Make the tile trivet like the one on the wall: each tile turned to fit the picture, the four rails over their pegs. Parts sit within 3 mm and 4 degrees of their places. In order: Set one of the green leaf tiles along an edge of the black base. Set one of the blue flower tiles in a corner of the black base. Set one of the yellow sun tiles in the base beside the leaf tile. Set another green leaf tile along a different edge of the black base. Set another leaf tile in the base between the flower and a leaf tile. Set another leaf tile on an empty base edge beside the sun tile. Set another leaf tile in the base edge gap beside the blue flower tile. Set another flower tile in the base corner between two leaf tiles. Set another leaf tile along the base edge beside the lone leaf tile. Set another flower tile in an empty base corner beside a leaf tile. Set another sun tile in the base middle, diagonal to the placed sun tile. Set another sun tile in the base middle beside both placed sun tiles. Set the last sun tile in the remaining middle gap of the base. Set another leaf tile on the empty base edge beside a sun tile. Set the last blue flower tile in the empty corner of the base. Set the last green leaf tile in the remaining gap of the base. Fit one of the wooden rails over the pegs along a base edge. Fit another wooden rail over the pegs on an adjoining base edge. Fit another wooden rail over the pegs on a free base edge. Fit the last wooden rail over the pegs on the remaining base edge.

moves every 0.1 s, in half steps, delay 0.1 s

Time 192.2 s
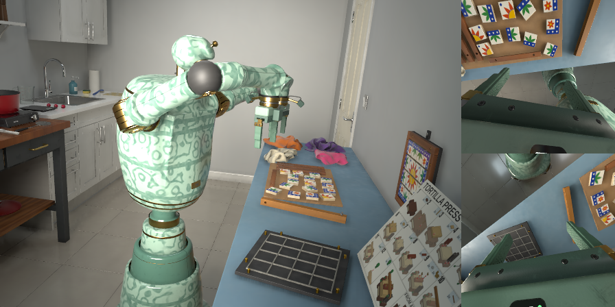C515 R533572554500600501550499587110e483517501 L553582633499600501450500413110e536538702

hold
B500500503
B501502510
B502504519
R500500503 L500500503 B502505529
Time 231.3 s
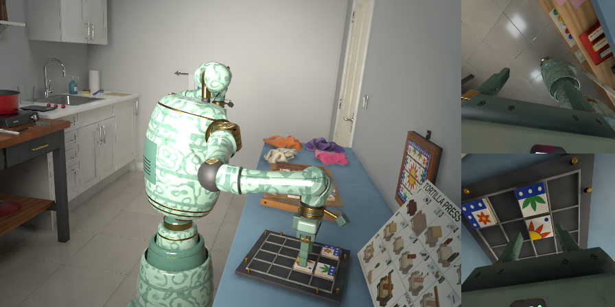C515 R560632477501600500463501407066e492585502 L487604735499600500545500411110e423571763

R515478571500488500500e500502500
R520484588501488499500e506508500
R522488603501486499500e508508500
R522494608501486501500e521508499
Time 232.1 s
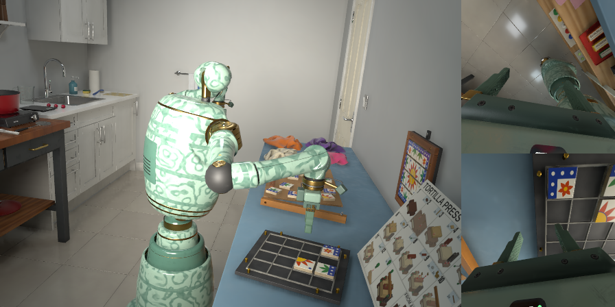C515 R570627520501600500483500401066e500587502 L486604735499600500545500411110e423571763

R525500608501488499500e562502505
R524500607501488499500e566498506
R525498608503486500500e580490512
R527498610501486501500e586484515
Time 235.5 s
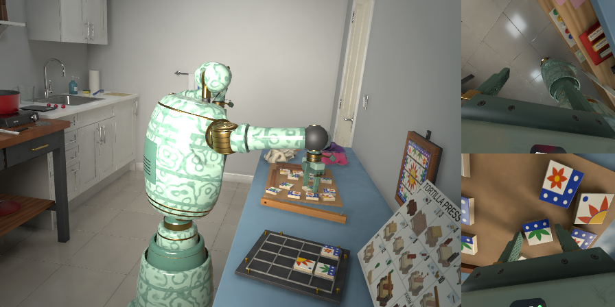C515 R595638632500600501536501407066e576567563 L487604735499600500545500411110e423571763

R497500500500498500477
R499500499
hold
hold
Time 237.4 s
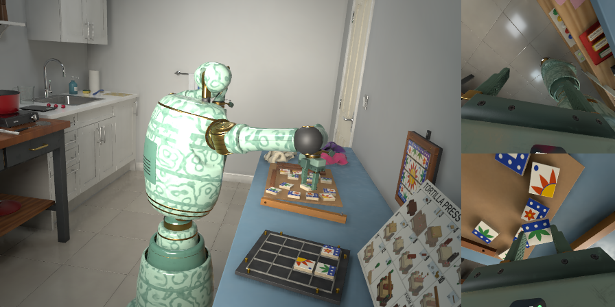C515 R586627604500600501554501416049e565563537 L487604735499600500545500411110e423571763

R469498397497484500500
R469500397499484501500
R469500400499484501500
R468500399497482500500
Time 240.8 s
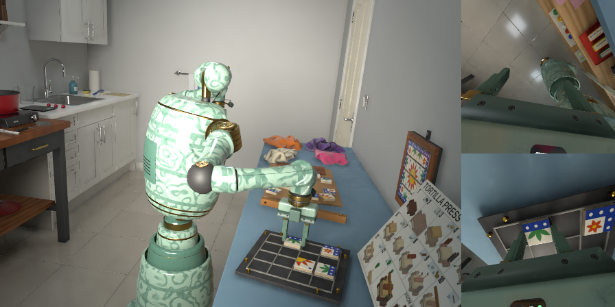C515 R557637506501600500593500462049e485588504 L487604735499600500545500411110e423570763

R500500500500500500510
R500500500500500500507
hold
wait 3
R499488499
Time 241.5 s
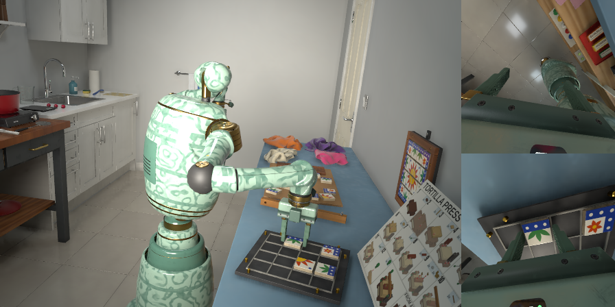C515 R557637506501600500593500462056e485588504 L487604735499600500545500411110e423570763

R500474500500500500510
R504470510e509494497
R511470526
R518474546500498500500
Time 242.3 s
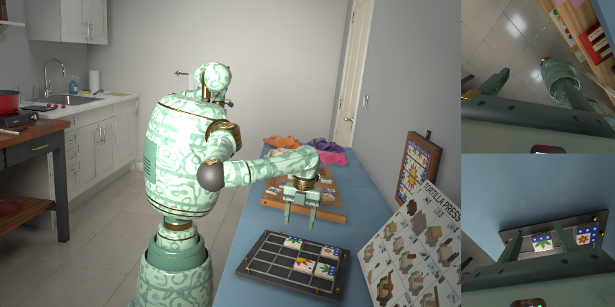C515 R563628520501600500593499464066e493586502 L486604735499600500545500411110e423571763

R532496601503496500500e579504505
R531498603e583496507
R529498604501496499500e590492514
R528500606501496499500e596482520
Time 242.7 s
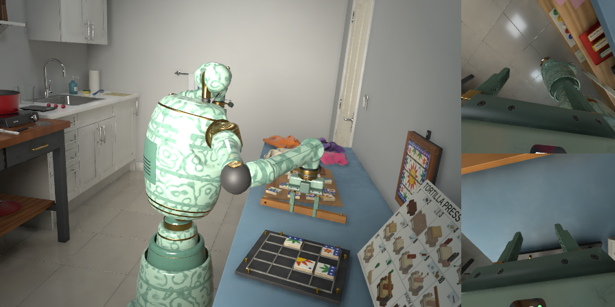C515 R570627543500600500594500467066e511586503 L487604735499600500545500410110e424571763

R527500604501496499500e594476527
R525500605503496500500
R522498603503496500500
R520500605
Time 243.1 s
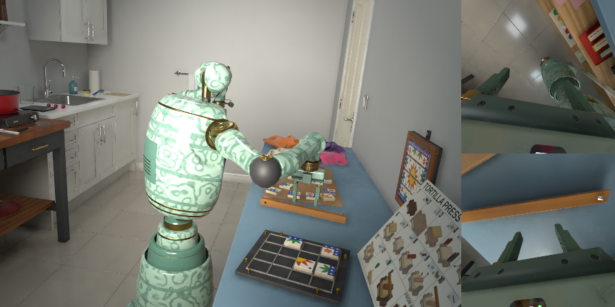C515 R577627569500600500595500470066e538577511 L487604735499600500545500411110e423570763

R521500607503496500500
R520500605
R515498607501496499500
R514498608501496499500
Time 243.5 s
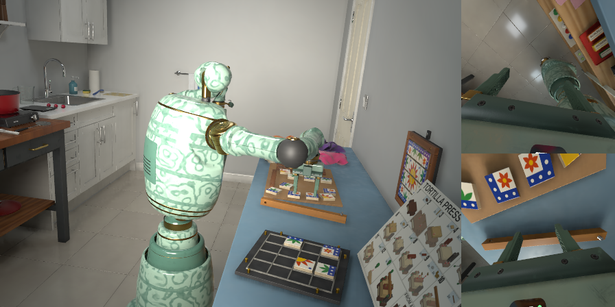C515 R580627589500600500596500472066e553568522 L487604735499600500545500411110e423570763

R514500608
R512500606503496500500
R511500608
R510498609501496499500
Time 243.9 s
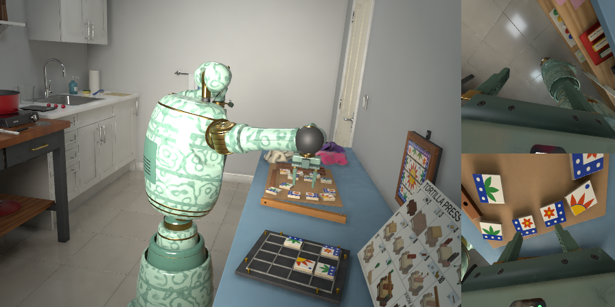C515 R583627613500600500597500475066e568563542 L487604735499600500545500411110e423570763

R507498609501496499500
R505500608503496500500
R503502608503496500500
R501504609
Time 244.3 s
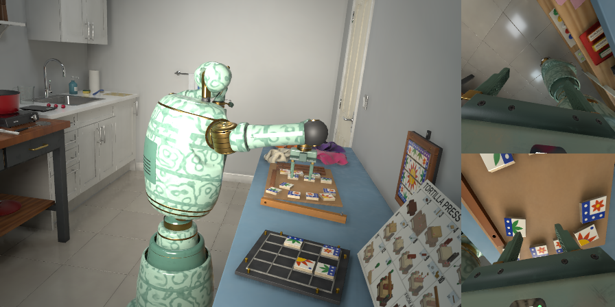C515 R584627639500600500598500478066e577562571 L487604735499600500545500411110e423570763

R500506608501498499500
R499508598501496499500
R499510583501496499500
R499508566501496499500
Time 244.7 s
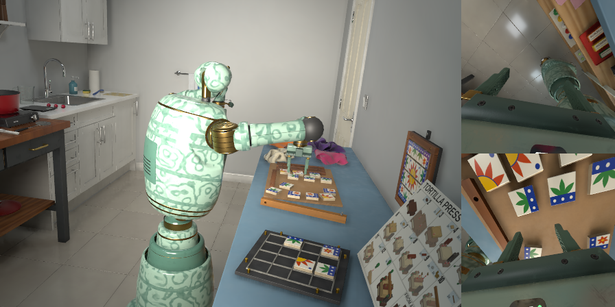C515 R583629659500600500598500480066e577563588 L487604735499600500545500411110e423570763

R500508552503496500500
R500508535
R499504520501498499500
R500500508
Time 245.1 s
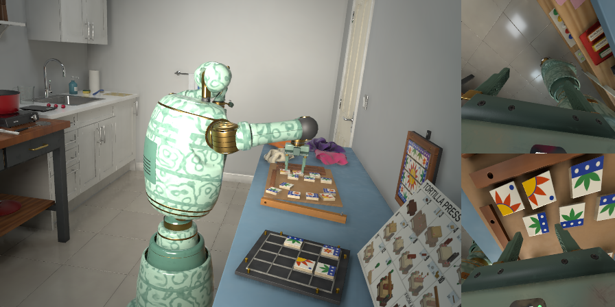C515 R583631671499600500598501482066e575565600 L487604735499600500545500411110e423570763

hold
hold
hold
hold
R499512496
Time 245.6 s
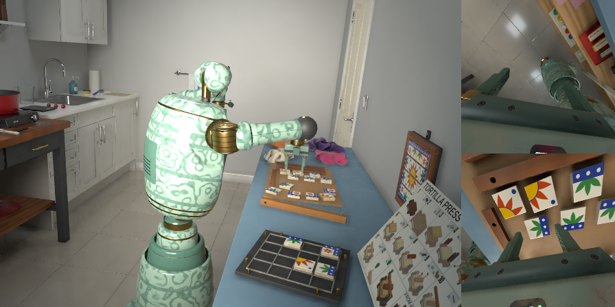C515 R583631672500600500599500483066e575565600 L487604735499600500545500411110e423570763

R497524494
R497528497
R499526499
R499518499
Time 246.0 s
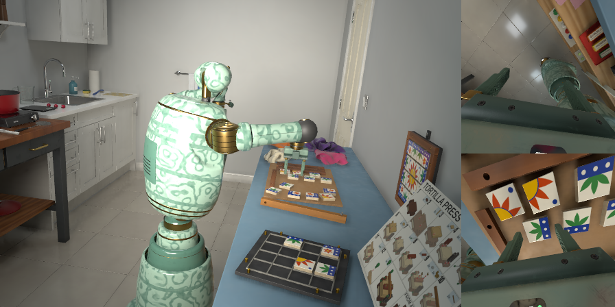C515 R583637672500600500599500483066e575568600 L487604735499600500545500411110e423570763

R499510499
hold
hold
R500500500501500501477
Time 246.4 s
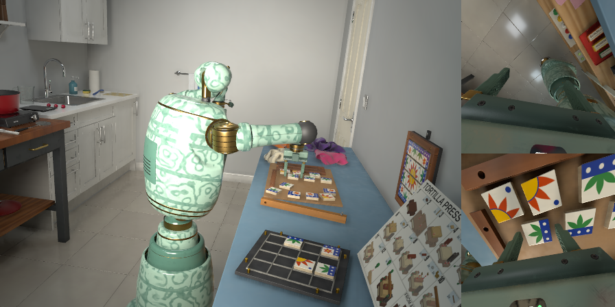C515 R583638672500600500598500483066e575569600 L487604735499600500545500411110e423570763

hold
R499500499500500500500
hold
hold
hold
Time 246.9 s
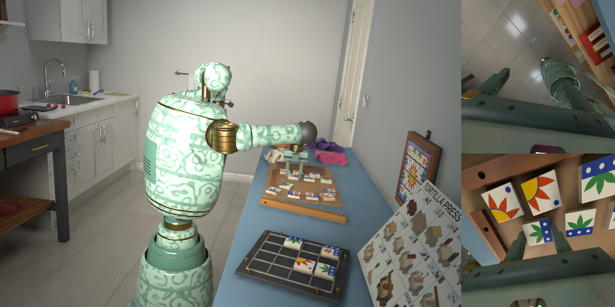C515 R583638672500600501598501483049e575570600 L487604735499600500545500411110e423570763

R500486500500500500490
R500474497
R499466487
R497466473
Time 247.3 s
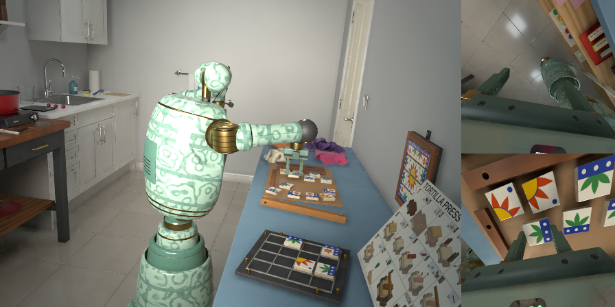C515 R583635671500600501599501483049e575568600 L487604735499600500545500411110e423570763

R497468450500502500500
R496474429500504500500
R497480412500504500500
R496486397499504501500
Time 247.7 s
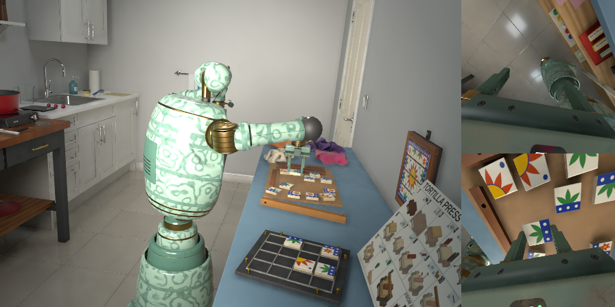C515 R582629659500600501598500481049e577563589 L487604735499600500545500411110e423570763

R495492392499504501500
R496496394
R496498394499502501500
R496500394499504501500
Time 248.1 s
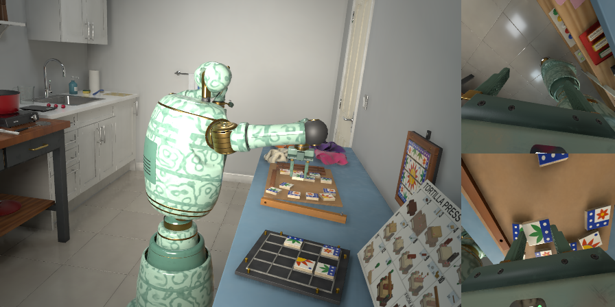C515 R582627636500600501598500479049e576562566 L487604735499600500545500411110e423571763

R495500392
R495500392499504501500
R496498394
R496500394500504500500
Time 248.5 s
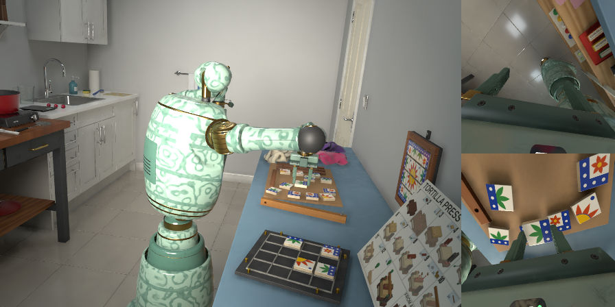C515 R581627613500600501597501476049e569563544 L487604735499600500545500411110e423571763

R496500394
R496500394497502500500
R496500394497504500500
R496500394
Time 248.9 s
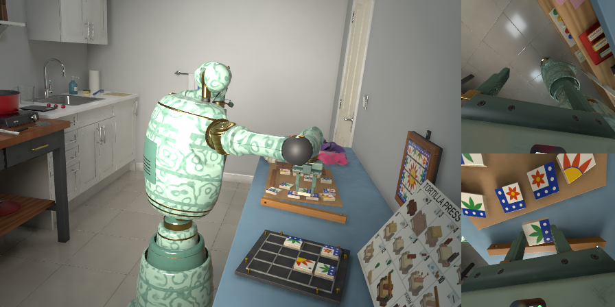C515 R580627587500600502596500474049e550570520 L487604735499600500545500411110e423570763

R497500392499504501500
R497500392
R497500392497504500500e419548461
R496500391497504500500e423546468
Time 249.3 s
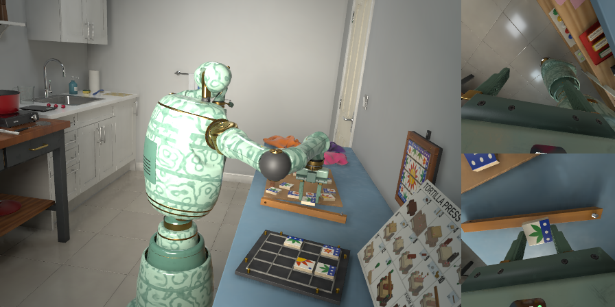C515 R580627566500600502596501472049e537577510 L487604735499600500545500411110e423570763

R495500392497504500500e430538478
R495500392
R497500392497504500500
R497500392
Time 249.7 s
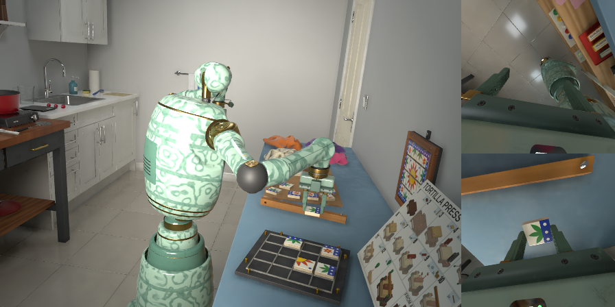C515 R579627543500600501595500469049e520586504 L487604735499600500545500411110e423571763

R497498392499504501500e454502492
R498498390e462504495
R496500391e468500495
R498502390497504500500
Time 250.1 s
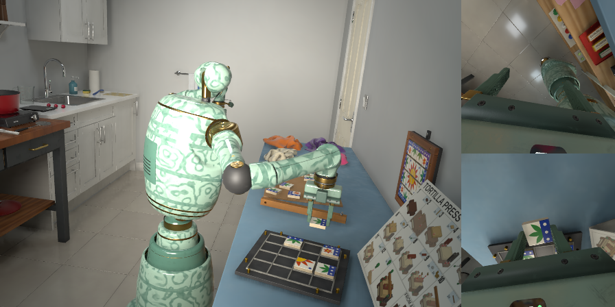C515 R579627517500600502594501467049e508586502 L487604735499600500545500411110e423571763

R497506392
R495508392497504500500e490494498
R496510402
R497514415499504499500
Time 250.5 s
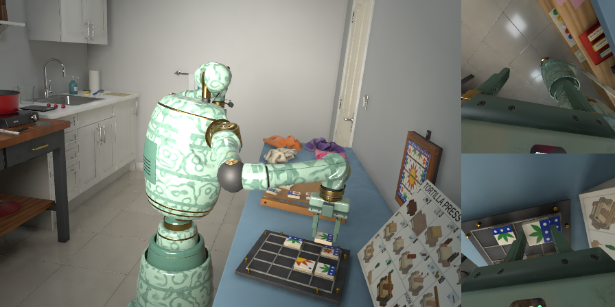C515 R578629497500600501593500464049e506585502 L487604735499600500545500411110e423571763

R498514431
R497512448499502501500
R498510463499502501500
R499506479
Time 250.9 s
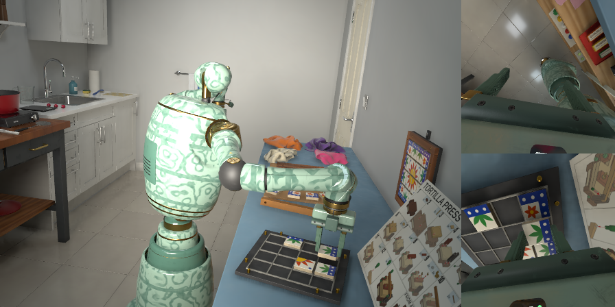C515 R578632483500600501593500462049e508584502 L487604735499600500545500411110e423571763

R499502490
hold
hold
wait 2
R501512501e500514500
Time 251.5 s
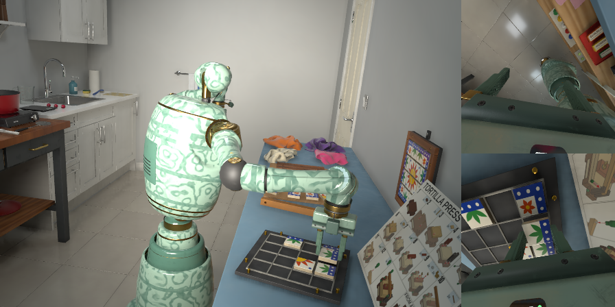C515 R578633482500600501593500462049e508584502 L487604735499600500545500411110e424571763

R503524503501502499500
R501520501
R499510501500500500500
hold
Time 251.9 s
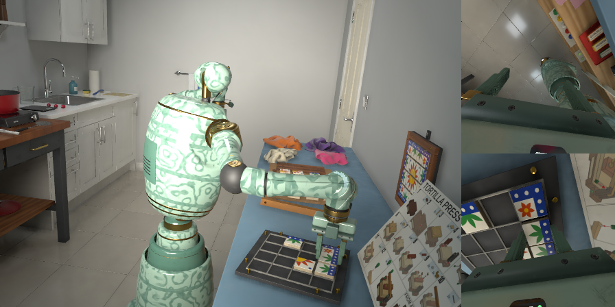C515 R578636482501600501592500461049e508586502 L487604735499600500545500411110e423571763

hold
hold
R499500499500500500510
R500500500500500500507
hold
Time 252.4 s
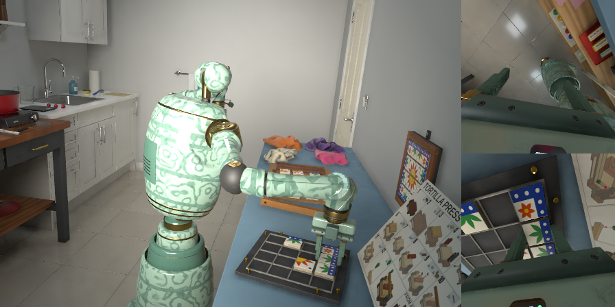C515 R578637482501600501592500462049e508586502 L487604735499600500545500411110e423571763

hold
hold
hold
R499486499
R499474501500500500510
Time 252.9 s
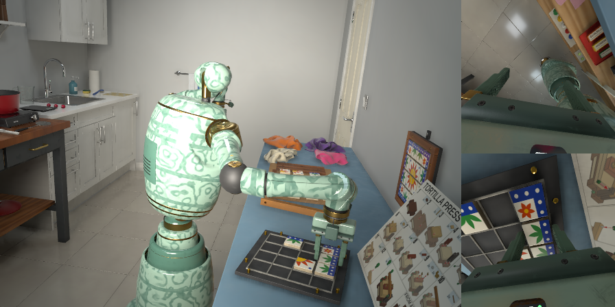C515 R578636482501600501592500462056e508586502 L487604735499600500545500411110e423571763

R501470513
R502470526
R506474547500498500500
R509480568e500504500
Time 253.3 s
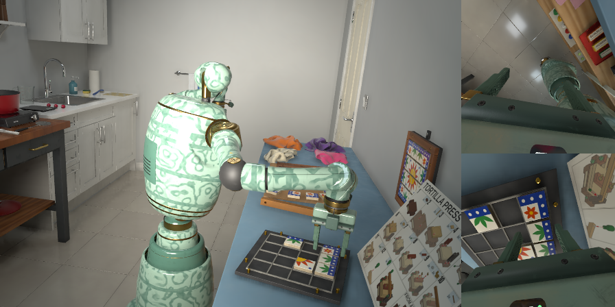C515 R578630486501600501592500462066e508584502 L487604735499600500545500411110e423571763

R512484588500498500500e504510502
R513488598500496500500e510508502
R514494602e517504500
R514498605503498500500e524504505
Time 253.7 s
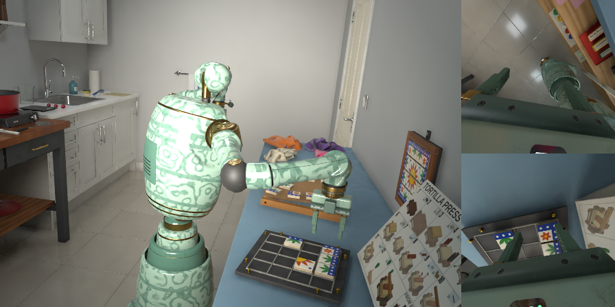C515 R581627506501600500593499464066e508585502 L487604735499600500545500410110e424571763

R513498604503498500500e534506507
R514498605
R514500605501498499500
R514500605503496500500
